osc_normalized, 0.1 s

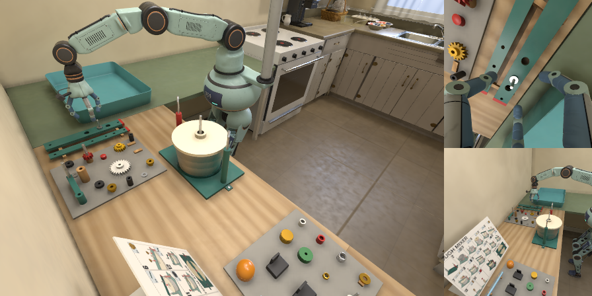R 665 -142 104, 0 10 -99, -1 -99 -10, 80, tips 0 -48 147, 42 24 147, -42 24 146. Base. Camera 844 833 661, -55 -53 -64, -73 68 7

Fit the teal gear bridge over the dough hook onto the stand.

[0.012, 0.000, -0.033, 0.000, 0.000, 0.000, -0.13, 0.000, 0.000, 0.000, 0.000, 0.000, 0.000, 0.000, 0.000, 0.000, 0.000, 0.000, 0.000]
